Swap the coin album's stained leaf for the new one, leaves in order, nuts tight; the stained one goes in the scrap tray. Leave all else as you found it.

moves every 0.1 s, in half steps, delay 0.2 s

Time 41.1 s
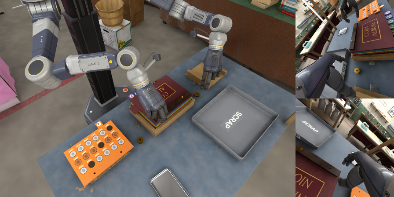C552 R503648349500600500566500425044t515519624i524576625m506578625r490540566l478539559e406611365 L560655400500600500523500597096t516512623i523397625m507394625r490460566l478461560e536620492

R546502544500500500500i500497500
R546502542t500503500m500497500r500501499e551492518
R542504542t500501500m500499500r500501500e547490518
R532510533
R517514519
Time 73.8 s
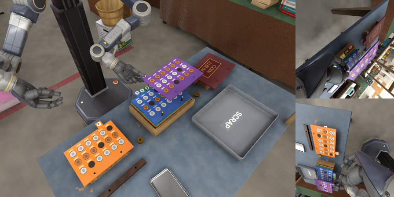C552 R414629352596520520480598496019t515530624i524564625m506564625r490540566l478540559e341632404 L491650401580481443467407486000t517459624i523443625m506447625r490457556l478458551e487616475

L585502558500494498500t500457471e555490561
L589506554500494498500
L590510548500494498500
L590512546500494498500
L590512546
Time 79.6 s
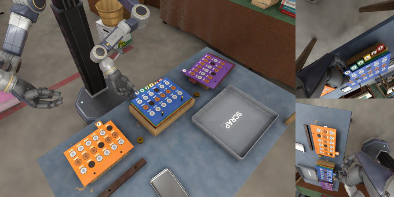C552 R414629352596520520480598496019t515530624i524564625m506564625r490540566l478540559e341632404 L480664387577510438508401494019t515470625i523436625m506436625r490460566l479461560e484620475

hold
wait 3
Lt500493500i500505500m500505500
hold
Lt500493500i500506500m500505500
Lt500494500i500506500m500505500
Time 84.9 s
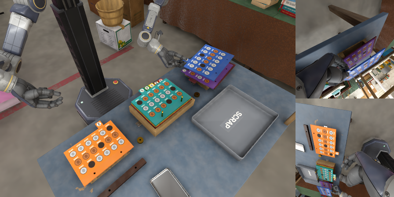C552 R414629352596520520480598496019t515530624i524564625m506564625r490540566l478540559e341632404 L543658436586480453479402503000t516459625i524445625m507445625r490457556l478458550e515613524

L502524504509500522500
L500514502511500524500
L498510502509500520500
L498506502507500514500
hold
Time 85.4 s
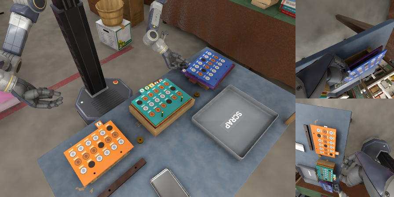C552 R414629352596520520480598496019t515530624i524564625m506564625r490540566l478540559e341632404 L547667439588499452496400496000t516459624i525445625m507445624r490457556l478458550e516612528

L500500502502500502500
hold
hold
L500498502500500504500t503463479i495520491m498515492
L500500500502500508500t500486495i498507498m499505498
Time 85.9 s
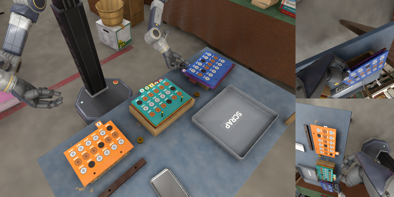C552 R414629352596520520480598496019t515530624i524564625m506564625r490540566l478540559e341632404 L547668439587506452503400493000t516458624i525445626m507445625r490457556l478458550e516610528

L502500502504500510500t500501500i501499500m500499500
L502500502505500514500t501502500i501498500m500498500
L502500500505500516500t500503499i501497499m500498499
L500502500505500516500t500504499i500497499m500497499
L494500506505500514500t500511499i500491499m500491499r500502504l500502504
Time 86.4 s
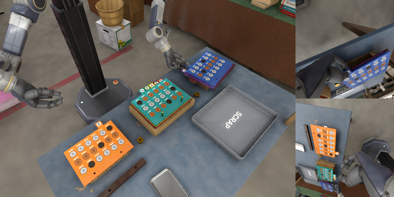C552 R414629352596520520480598496019t515530624i524564625m506564625r490540566l478540559e341632404 L547669439587514452511401490003t516460625i524442626m507443626r490457556l478458550e516609528

L485500515502500510500t500509501i499493500m499490500r500501503l500501503e502490504
L469498525i499496500m499494500r500502507l501502506e503490512
L455494530t499502501i500502501m499502501r500501504l501501503e501498518
L441490519496504494500i500502500r500500504l500500502
L426490505491506488500i500502500r500500502l500500502
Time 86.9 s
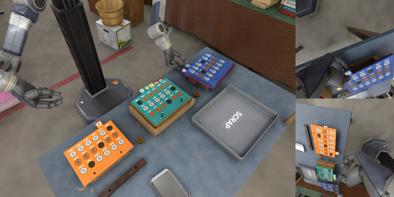C552 R414629352596520520480598496019t515530624i524564625m506564625r490540566l478540559e341632404 L544670441585525453521403487022t516470624i524434625m507432625r490458560l478460554e517606530

L415490486487510481500r500500502
L408490468485514477500r500500502
L408490456487512479500r500500502l500500502
L412492450491510484500r500501501
L417494442r500501501l501500501
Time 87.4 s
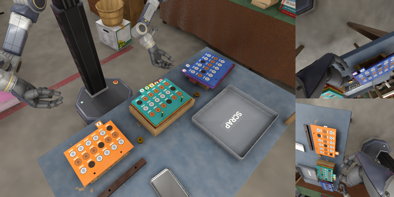C552 R414629352596520520480598496019t515530624i524564625m506564625r490540566l478540559e341632404 L523667440583510445508400495020t515471625i524436625m506436626r490459565l478461558e516611527

L423496436500504500500
L425498431502504504500
L425496429502502504500
L425496429504502506500
L427498431504502506500
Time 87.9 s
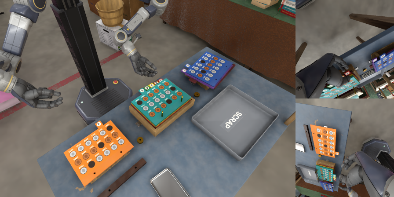C552 R414629352596520520480598496019t515530624i524564625m506564625r490540566l478540559e341632404 L500665423580503440502400497020t515471625i524436625m506436626r490460566l479461559e508619504

L431498433502502504500e446496424
L441498435502504504500
L473496441
L506498452500502502500
L524500463
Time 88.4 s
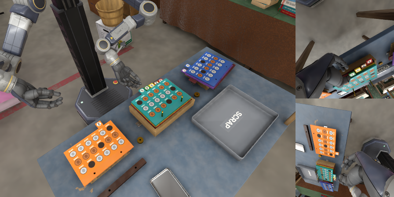C552 R414629352596520520480598496019t515530624i524564625m506564625r490540566l478540559e341632404 L481665403579509439506400494020t515471625i524436625m506436626r490460566l479461559e493619482

L527500473
L521498481
L514498489
L508498496
hold
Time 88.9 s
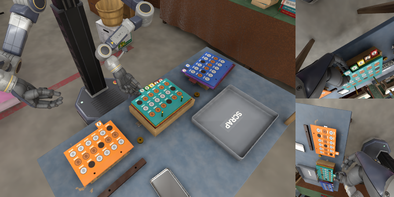C552 R414629352596520520480598496019t515530624i524564625m506564625r490540566l478540559e341632404 L485665392578509438507400494020t515471625i524436625m506436626r490460566l479461559e490618478

hold
hold
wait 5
L500498504t500493500i500505500m500505500
hold
Lt500493500i500506500m500506500
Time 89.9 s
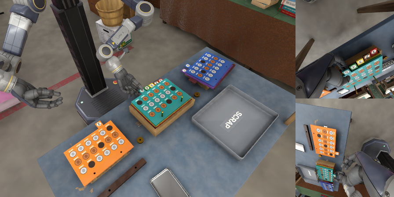C552 R414629352596520520480598496019t515530624i524564625m506564625r490540566l478540559e341632404 L486665392578509438507400494019t515471625i524436625m506436626r490460566l479461559e490618478

L500500504t500494500i500506500m500506500
Lt500494500i500501500m500501500
Lt500494499m500499499
L500496502498500498500t501487495i498508497m500507496r500500499l500500499
L500496502496500494500t504471485i496519492m499518491r500500497l500500497
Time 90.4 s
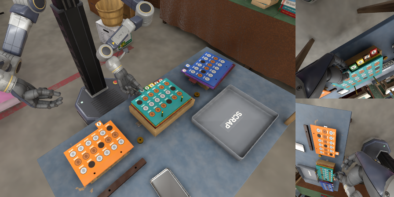C552 R414629352596520520480598496019t515530624i524564625m506564625r490540566l478540559e341632404 L486665392578510438507400494003t515461625i524442626m506442626r490460566l479461559e490618479

L500496502491500486500t507459472i494527486m498526485
L500498502487500479500t507457471r500500497l501500497
L500496502485500475500t507457470i495525487r500500497
L498496502483500475500r500500497l501499498
L498496504485500479500i494524488m498522487r500500497l500500498
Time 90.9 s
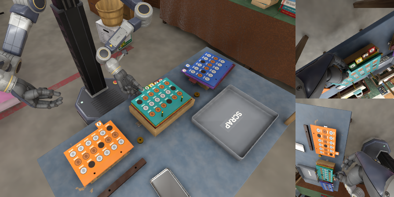C552 R414629352596520520480598496019t515530624i524564625m506564625r490540566l478540559e341632404 L486664392578495438495400501000t515459624i524445625m506445624r490460563l479461556e489619478

L500496504487500483500t508455469r500500497l500500498
L500496502491500488500
Li494522488r500499498l500499498
hold
hold
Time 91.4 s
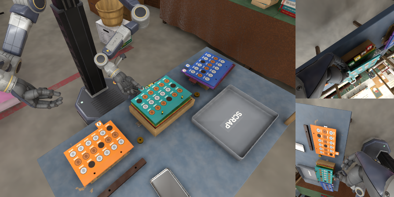C552 R414629352596520520480598496019t515530624i524564625m506564625r490540566l478540559e341632404 L486663392576477440480403511000t515460624i524446625m506446624r490460559l479460553e485621476

L500488504r499499499l500499499
L500476504e506484496
L500460502500500498500
L500450502r500499499
L500454504
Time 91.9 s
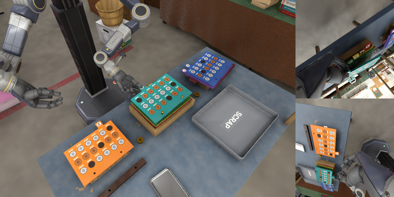C552 R414629352596520520480598496019t515530624i524564625m506564625r490540566l478540559e341632404 L486660392576477439480403511000t515460624i525447625m506446624r490459557l478458551e486619476

L500464502500500498500
L502480502
hold
hold
hold
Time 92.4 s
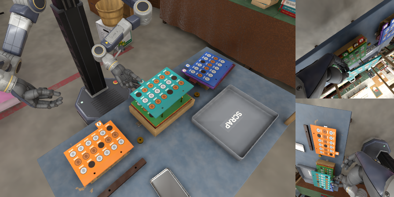C552 R414629352596520520480598496019t515530624i524564625m506564625r490540566l478540559e341632404 L486651392576477439479403510000t515460624i525447625m506446624r490458556l478458551e489615476

L499496522494500502500
L504494542490500506500
L523494559490498506500
L545494570492496506500
L564498573496494502500e555494563
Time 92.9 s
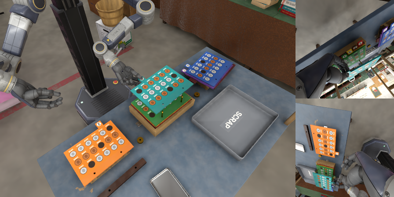C552 R414629352596520520480598496019t515530624i524564625m506564625r490540566l478540559e341632404 L487651397577477440483403514000t515460624i525447625m506446624r490458556l478458551e492615479

L575500569498492500500
L581500566498492498500
L581500566498492498500
L583500566500492498500
L583500564500492500500t508454468i494521489m498521488r500499499
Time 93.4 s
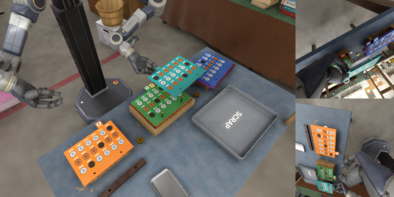C552 R414629352596520520480598496019t515530624i524564625m506564625r490540566l478540559e341632404 L506651416581478445484403516000t515460624i525447625m506446624r490458556l478458551e506614497

L585504560500492500500
L585510556500492498500e523480567
L587512552498492498500
L587512552498492500500
L583516552500494500500
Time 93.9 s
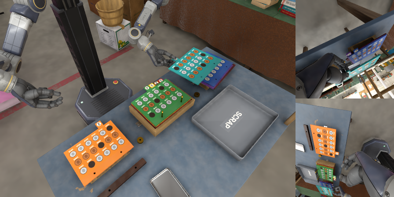C552 R414629352596520520480598496019t515530624i524564625m506564625r490540566l478540559e341632404 L530653432584478451483403514000t515460624i523446625m506446624r490457556l478458551e515610518

L575522553500496498500
L560530547500496500500
L544536538502498506500
L525536525507500512500
L511532512509500518500
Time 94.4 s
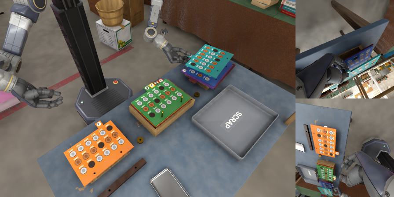C552 R414629352596520520480598496019t515530624i524564625m506564625r490540566l478540559e341632404 L550660446587479456483402513000t515460624i523446625m506446624r490457556l478458551e517608533

L500524504513500521500
L498514502517500523500
L498508500513500519500
L500504500509500514500i495523488
L500502502
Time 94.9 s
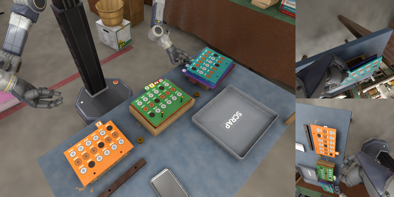C552 R414629352596520520480598496019t515530624i524564625m506564625r490540566l478540559e341632404 L553668448589501454502400502000t515459624i523446625m506445625r490457556l478458551e517604535

hold
L498500502500500502500
hold
hold
Lt505465480i496519491m499517490
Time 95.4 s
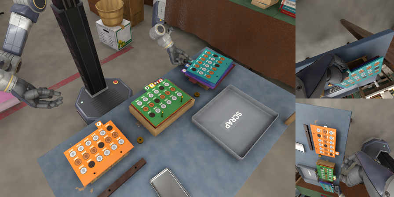C552 R414629352596520520480598496019t515530624i524564625m506564625r490540566l478540559e341632404 L553669448589507454507400499000t515458624i524445625m506445625r490457556l478458551e518602534

L500498502502500500500t502487495i499507497m500506497
L500498502502500502500t500501500i501499500m501500500
L500498502502500504500t501502500i501498500m501498500
L500500502504500504500t500503500i500497500m500497500
L498500502t500503500i500496500m500496500
L490498506502502502500t500510500i500491500m500491500r500502504l500500503e502488496
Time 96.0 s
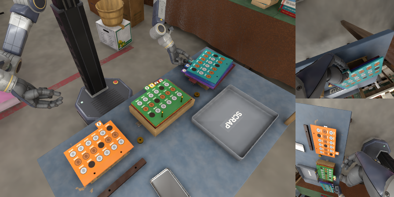C552 R414629352596520520480598496019t515530624i524564625m506564625r490540566l478540559e341632404 L553669448589509454509400497003t514461624i524443626m506443626r490457556l478458551e518601534

L481498513502500502500t501508500i500491499m500491499r500501504l500501503
L467496524i500496499m500497499r500502507l501502506
L455494528500500500500i500501500m500501500
L441492515498504498500r500500504l500500503
L428492493498508496500m500502500r500500502l500500502
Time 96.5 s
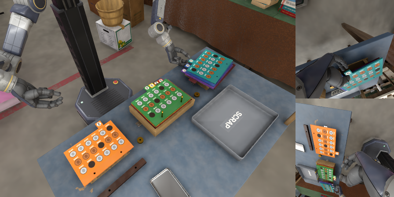C552 R414629352596520520480598496019t515530624i524564625m506564625r490540566l478540559e341632403 L549669450588512454510401495021t515470624i524433625m506433625r490459560l478460555e518599534

L420492470496510492500m500501500r500500502
L416492452494512490500
L413494444494514490500r500500501l500501501
L415494444496512492500
L417496442498510496500r500500501
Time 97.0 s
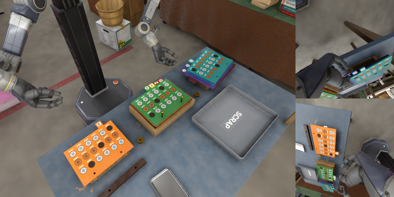C552 R414629352596520520480598496019t515530624i524564625m506564625r490540566l478540559e341632403 L529666446585506447505400497019t515470624i524436625m506436625r490459565l478460559e518603529

L419496438498508498500
L423498434500506502500
L425498429504504504500
L425500429504502506500e456512410
L427500429504502506500
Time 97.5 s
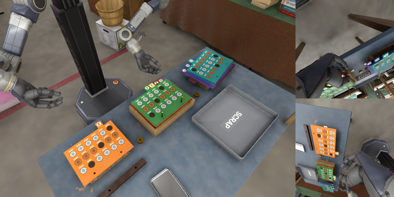C552 R414629352596520520480598496019t515530624i524564625m506564625r490540566l478540559e341632403 L506665428580502440502400499019t515470624i524436625m506436625r490460566l478461559e512611508

L433500431504502506500
L441500435502504506500
L471500443
L504500452502502502500
L524500461
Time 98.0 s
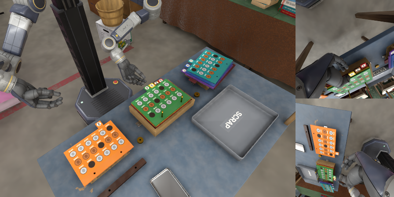C552 R414629352596520520480598496019t515530624i524564625m506564625r490540566l478540559e341632404 L487666408579509439507400495019t515470624i524436625m506436625r490460566l478461559e499614486

L529500471
L521498481
L514498489
L506498496
hold
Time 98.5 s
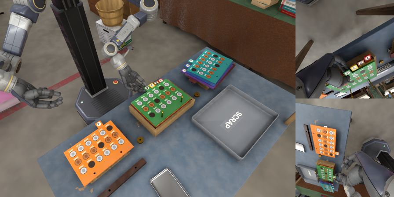C552 R414629352596520520480598496019t515530624i524564625m506564625r490540566l478540559e341632404 L491666398578510438508401493019t515470624i524436625m506436625r490460566l478461559e496613482

hold
hold
Lt500497500i500505500m500505500
L502500502
Lt500497500i500505500m500505500
Lt500497500i500505500m500505500
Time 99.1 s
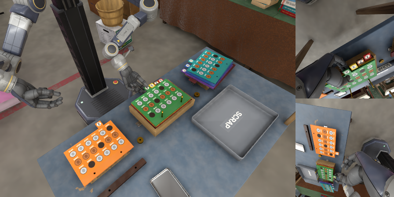C552 R414629352596520520480598496019t515530624i524564625m506564625r490540566l478540559e341632404 L492666397578510438508401493016t515469624i524438625m506439625r490460566l478461559e496613482

Lt500497500i500505500m500505500
Lt500497501i500506500m500500499
Lt500497501i500506500m500498500
Lt499496500i500501500
Lt499494499
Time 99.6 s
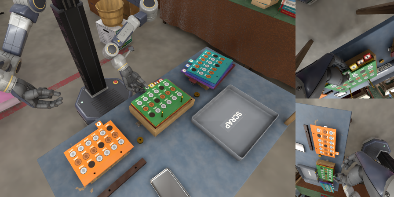C552 R414629352596520520480598496019t515530624i524564625m506564625r490540566l478540559e341632404 L492667396578510438508401493005t516465625i524445626m506443625r490460566l478461559e496613482

Lt501490496i498507497m500504498r500500499
Lt503473487i495519492m499513493r500500497l501499498
Lt506460476i493527487m498520488
L500496504496500498500t507457472i493529485m498520488r500500497l501499497
L498496502492500494500i494529484r500500497
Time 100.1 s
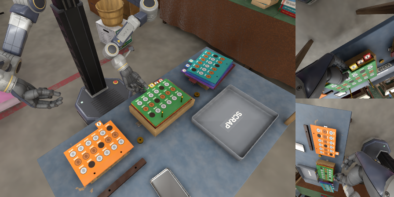C552 R414629352596520520480598496019t515530624i524564625m506564625r490540566l478540559e341632404 L492667396578510438508401493000t515460623i523446626m506445624r490459564l479461558e496613482

L500498502488500491500r500500497l500500498
L500498502481500485500t507457471r500500497l500500498
L500496502477500483500r500500497l500500498e494506496
L500494502475502481500
L500494502477502483500t508456471i493527485r500499497l500499498
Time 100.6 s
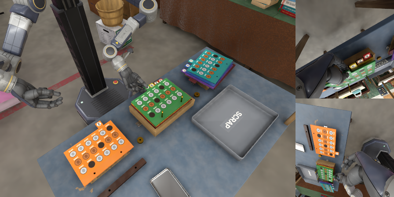C552 R414629352596520520480598496019t515530624i524564625m506564625r490540566l478540559e341632404 L492666396578496438499400505000t515460624i524447626m507446623r490460560l479460555e495615482

L500498502483500487500
L500498502490500492500
Lt509455470i493525486r499499499l500499498
L500496504498500498500
hold
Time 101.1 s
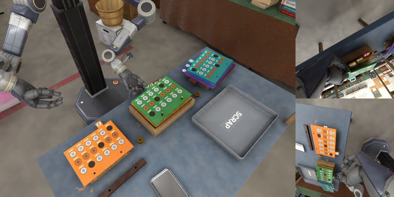C552 R414629352596520520480598496019t515530624i524564625m506564625r490540566l478540559e341632404 L492665396577478440489403520000t514461624i524449625m507446623r490459557l478459552e493617481

hold
L500492502
L500482502
L500470502
L500462504
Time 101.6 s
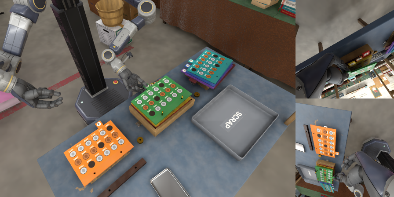C552 R414629352596520520480598496019t515530624i524564625m506564625r490540566l478540559e341632404 L492664396577478440488403520000t514461624i524449625m507446623r490458556l478458551e494617481

L500456504
L502456502
L502464502t510455470m498518489r500499499
L500476502
L500486502
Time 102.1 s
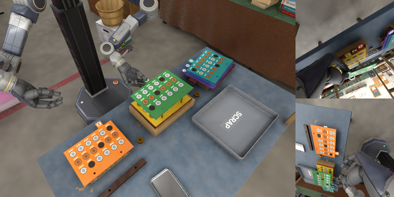C552 R414629352596520520480598496019t515530624i524564625m506564625r490540566l478540559e341632404 L492653396577478440488403520000t514461624i524449625m507446623r490458556l478458551e496613482

L500494504498500498500
hold
hold
L499498520498498504500
L502496540498496508500
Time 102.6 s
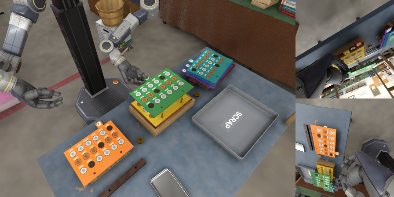C552 R414629352596520520480598496019t515530624i524564625m506564625r490540566l478540559e341632404 L492651396576478440488403521000t514461624i524449625m505446623r490457556l478458551e497611482

L521494559498494508500e534492538
L541496570498494508500
L560498573498492504500t511455469m500517490
L571500571498492500500
L577498566500492498500
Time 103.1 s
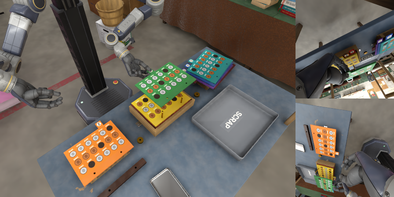C552 R414629352596520520480598496019t515530624i524564625m506564625r490540566l478540559e341632404 L498651410580483443494402521000t514461624i524449625m505446623r490457556l478458551e504610490

L577498566500492498500
L575500567498492500500e529480573
L575502567498490500500
L579504564500490498500
L583508560500492498500
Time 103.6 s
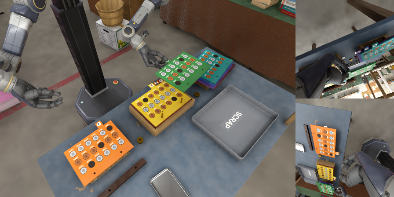C552 R414629352596520520480598496019t515530624i524564625m506564625r490540566l478540559e341632404 L519651428584483449493402520000t514461624i524448626m505446623r490457556l478458551e514607511

L583508556498492500500
L583510556498490500500
L583514556500490500500
L579516554500492500500
L569520553500496500500i492526485
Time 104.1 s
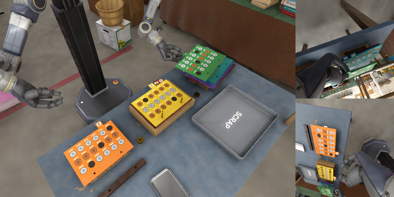C552 R414629352596520520480598496019t515530624i524564625m506564625r490540566l478540559e341632404 L542654444589483457491402520000t514461624i524448626m505446623r490457556l478458551e518603531

L556528547502498502500
L536532532504500508500
L517534517509500512500
L504530508515500517500e507472478
L500522502517500519500e509460472
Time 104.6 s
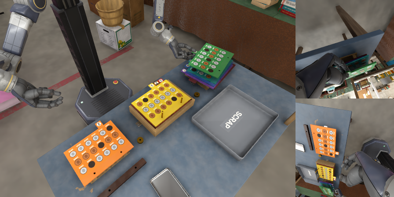C552 R414629352596520520480598496019t515530624i524564625m506564625r490540566l478540559e341632404 L558662456590489459495401516000t514461624i524449625m505446623r490457556l478458551e517601543

L498512500515500515500e505474478
L498506500511498512500
L498502502
L500500502t510456471i491528484
hold
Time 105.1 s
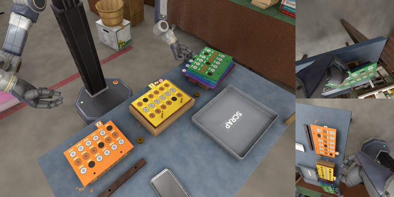C552 R414629352596520520480598496019t515530624i524564625m506564625r490540566l478540559e341632404 L558668456591506459509400504000t515460623i524448626m505446624r490457556l478458551e518595538

hold
hold
hold
L498498500
L496498500
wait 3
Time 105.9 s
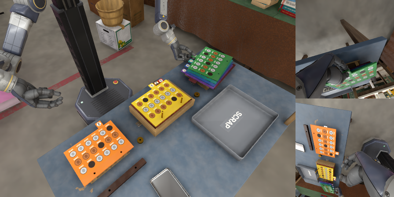C552 R414629352596520520480598496019t515530624i524564625m506564625r490540566l478540559e341632404 L558668456591506459509400504000t515460623i525448626m505446624r490457556l478458551e518594538

L500500502502502502500t505475489i495515493m500509496
L500500502504502502500t501500500i500501500m500501500
L500498502504500500500t500502500i501499500m500499500
L500498500506500500500t501502500i501498500m500497500
L500498502506500500500t500502499i500497499m500496499
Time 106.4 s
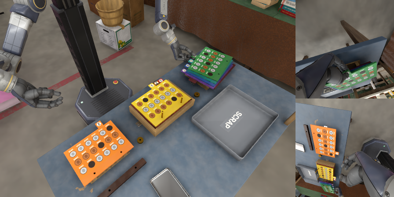C552 R414629352596520520480598496019t515530624i524564625m506564625r490540566l478540559e341632404 L558668456591508459510400502001t515462624i523446627m506445625r490457556l478458551e519594537

L498498504506500500500t500507500i501489499m500491500r500501502l500501501
L490498508i500488499r500503503l501502505
L481496513504500500500i500492499m500495501r500502506l500501504
L465496522i499499500m501500501r500501504l501502504
L451494524500502500500i500502500l501501504
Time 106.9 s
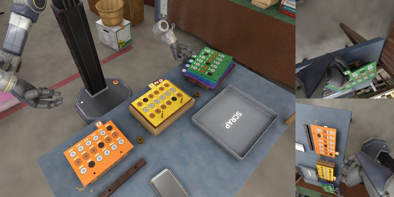C552 R414629352596520520480598496019t515530624i524564625m506564625r490540566l478540559e341632404 L557668457591510459509400497019t515469624i524434625m506435624r490459558l478460553e519592536

L438494509498504498500r500500502l501501504
L429494485498508496500i500502500r500500502
L422496462498512494500r500500502
L419496444496514494500r500500502
L419496436496514494500r500500502e497526428
